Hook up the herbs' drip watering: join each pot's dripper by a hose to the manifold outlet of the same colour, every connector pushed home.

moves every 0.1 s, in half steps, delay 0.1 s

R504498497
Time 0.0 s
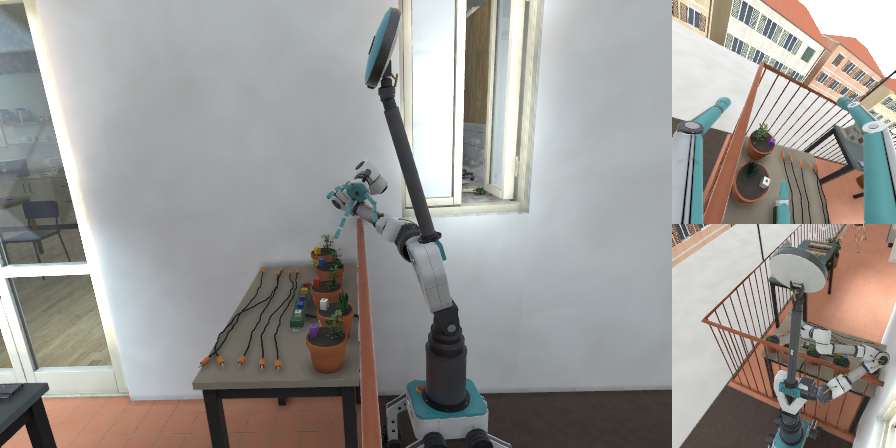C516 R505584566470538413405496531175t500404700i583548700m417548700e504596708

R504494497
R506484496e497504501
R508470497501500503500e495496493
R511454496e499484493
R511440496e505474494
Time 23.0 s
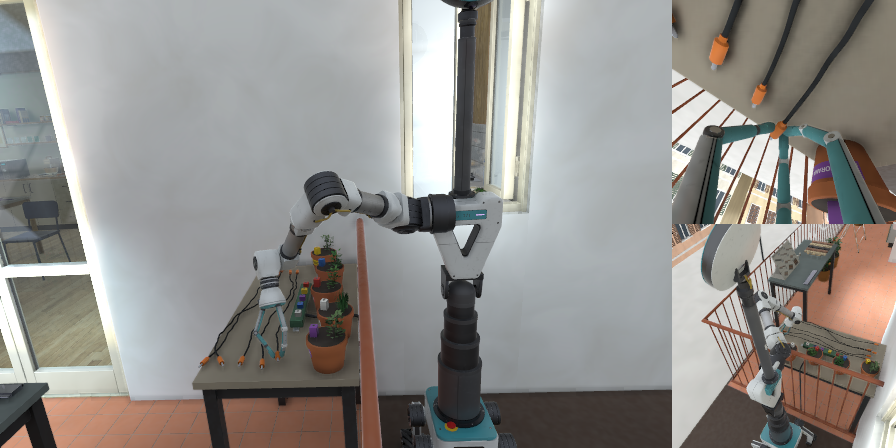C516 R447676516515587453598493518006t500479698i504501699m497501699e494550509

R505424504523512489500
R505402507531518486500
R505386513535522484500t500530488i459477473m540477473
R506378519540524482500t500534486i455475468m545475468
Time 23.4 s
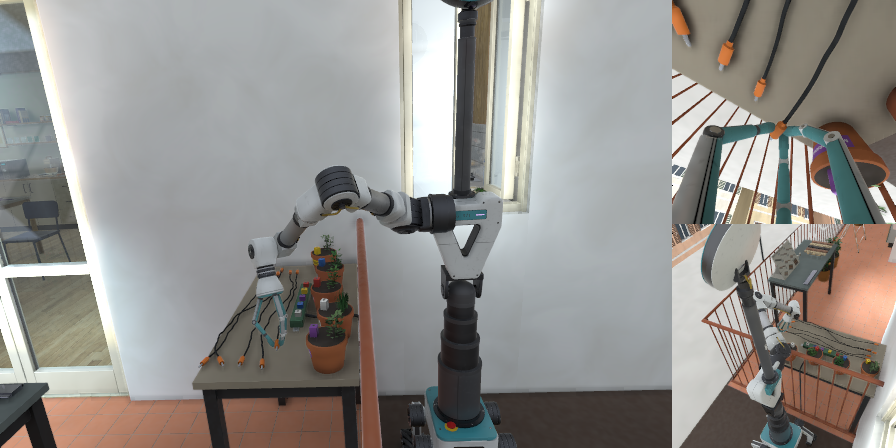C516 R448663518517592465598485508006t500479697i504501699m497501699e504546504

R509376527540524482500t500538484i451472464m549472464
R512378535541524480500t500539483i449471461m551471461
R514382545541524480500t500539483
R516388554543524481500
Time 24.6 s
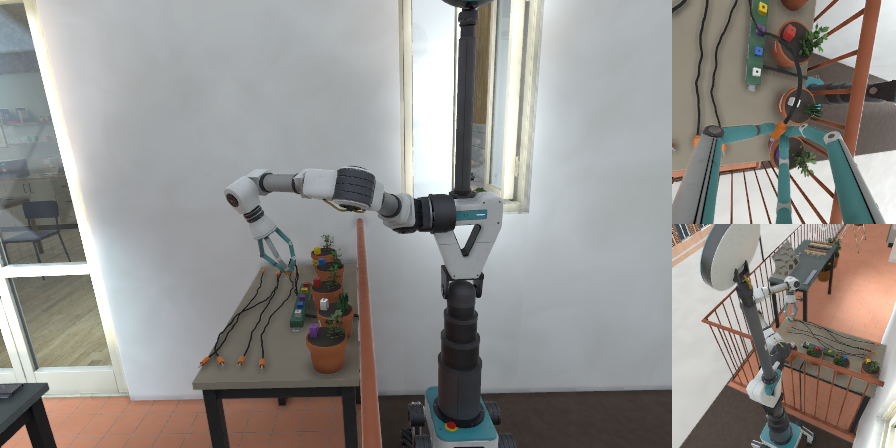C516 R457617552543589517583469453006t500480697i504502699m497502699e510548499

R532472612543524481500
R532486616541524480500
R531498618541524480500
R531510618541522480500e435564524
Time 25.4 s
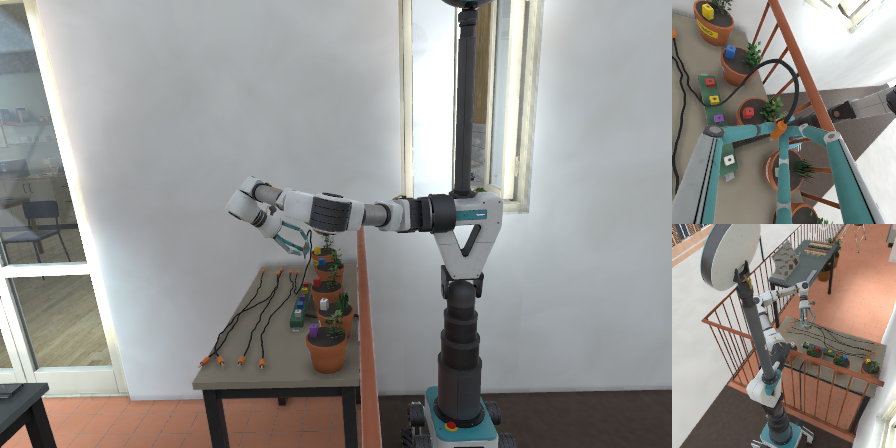C516 R468619588567563539561483422006t500479697i504502699m497501699e492567504

R525588586537520485500t500527491i462478476m538478476
R519596570530518488500
R516594554522512491500t500527490
R511578537513508495500
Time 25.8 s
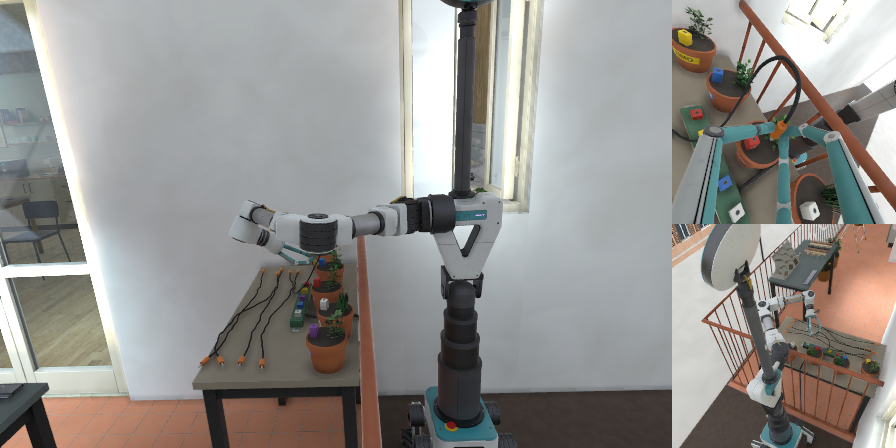C516 R471633601576550541551493414006t500479697i504502699m497501699e484581509

R509558522
R507534512
R506516505502500501500
R504504502
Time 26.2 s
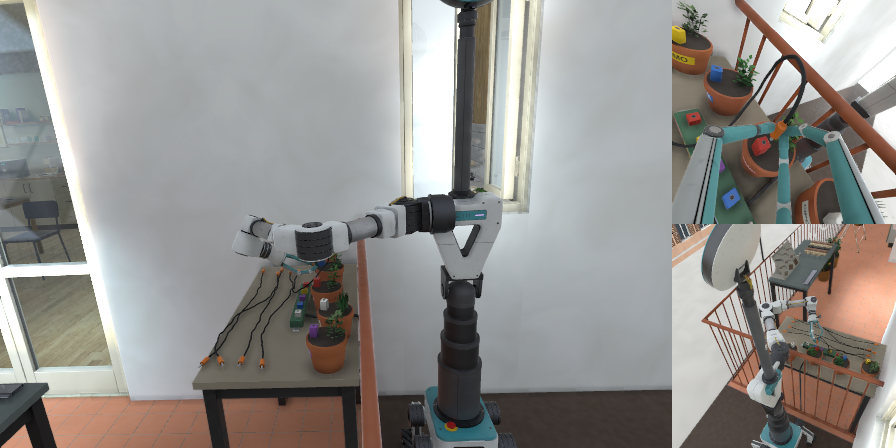C516 R472640603577548541549495413006t500479697i504502699m497501699e482585511

hold
hold
hold
hold
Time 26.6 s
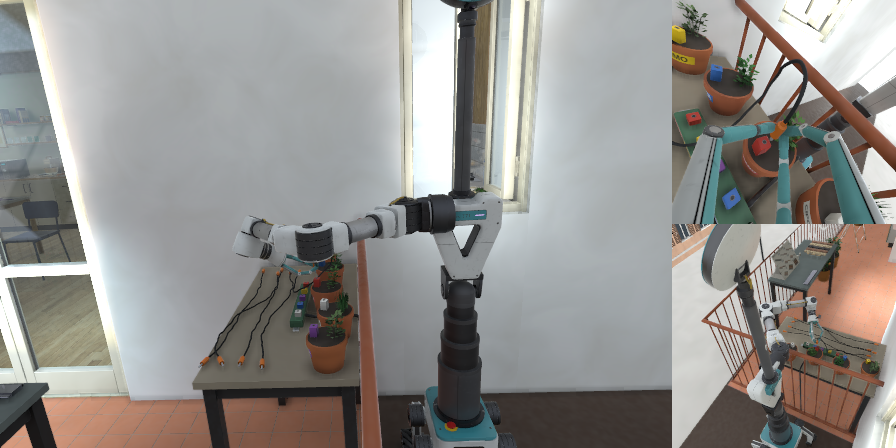C516 R472640603577548542550496413006t500479697i504502699m497501699e482585511

hold
hold
hold
R503508504501500498500
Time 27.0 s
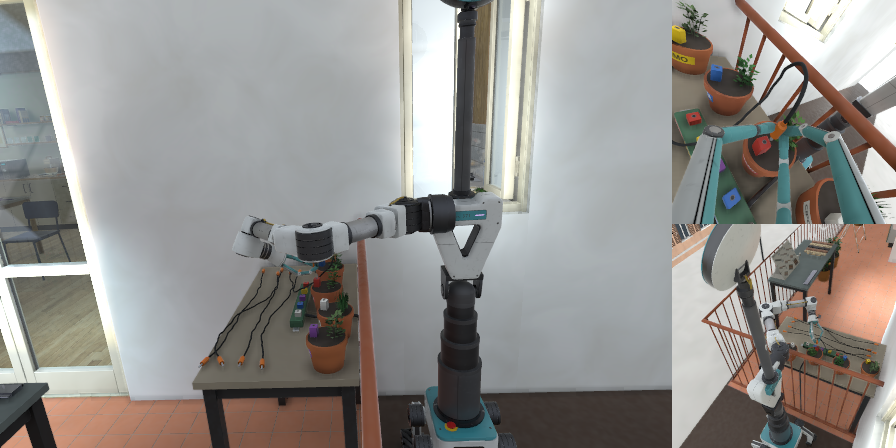C516 R472640603577548542550496413006t500479697i504502699m497501699e482585511

R501518507502500496500
R500526509504500493500
R500528509504500493500
R504526506
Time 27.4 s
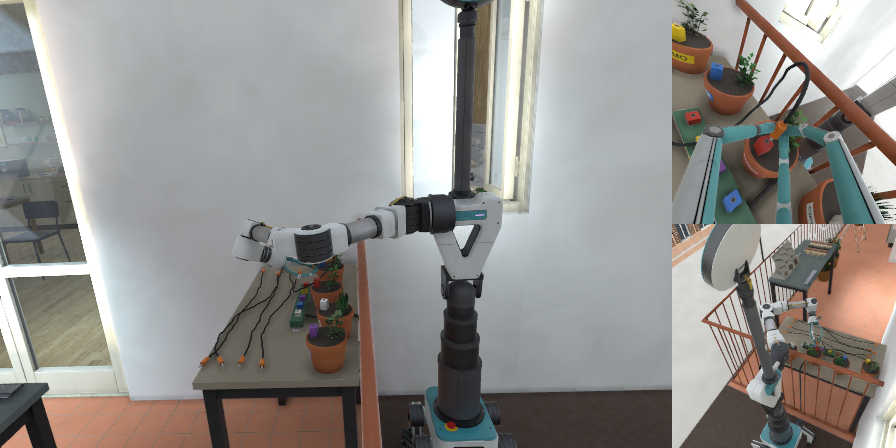C516 R472644604579545543550496413006t500479697i504502699m497501699e481588513

R508522506
R509516504
R507512504
R504512502
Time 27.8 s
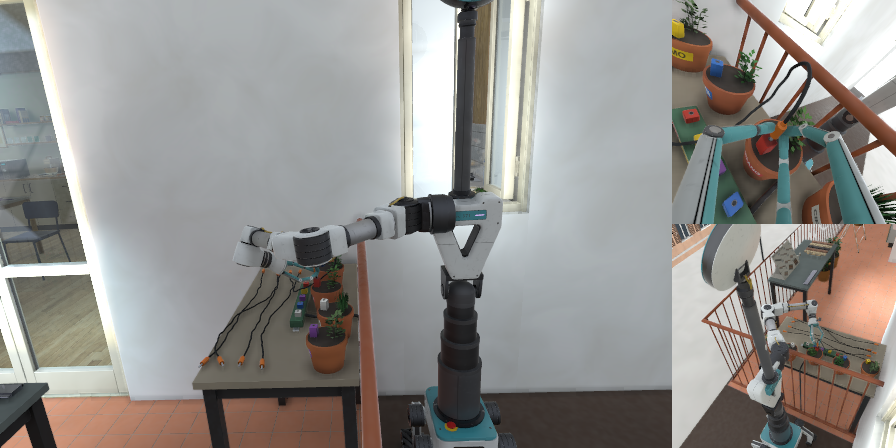C516 R472647604579544543549496413006t500479697i504501699m497501699e481589513

R502510501
R502508501
Rt500532488i457476471m542476471
Rt500536485i453474466m547473466
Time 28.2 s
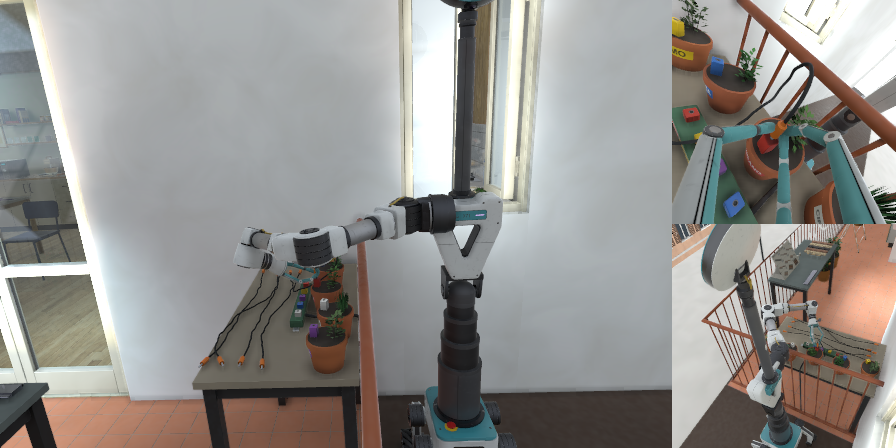C516 R472648604579544543549496413006t500479697i504501699m497501699e481590513

Rt500540482i449471461m550471461
hold
Rt500539483
hold
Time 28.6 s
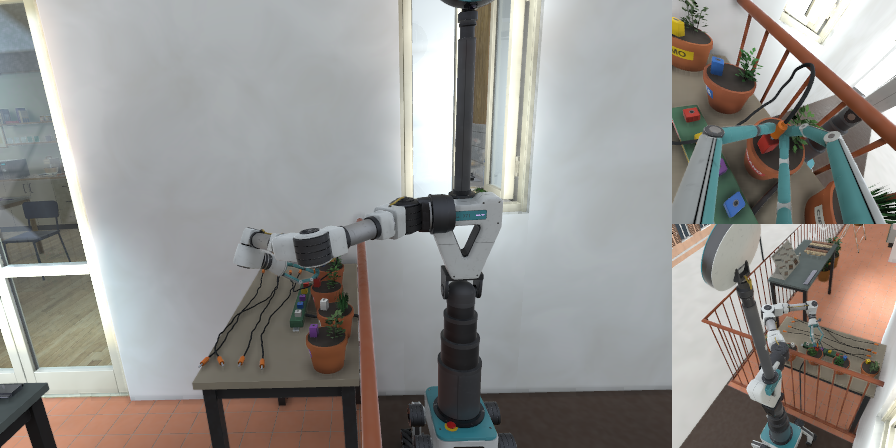C516 R472648605579544543549496413005t500480697i504502699m498502699e481590513

R504506502
R504508502
hold
hold
